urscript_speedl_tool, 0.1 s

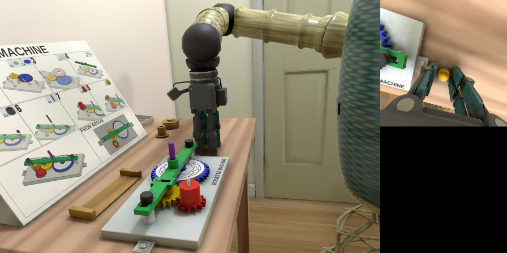R 23 246 669, 0 100 0, 25 0 97, 36. Camera 268, -2 29 96, 100 8 0

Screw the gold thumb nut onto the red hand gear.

speedl(in_tool([0.000, 0.000, 0.000, 0.00, 0.00, 0.00]), a=5)
rq_move(215)
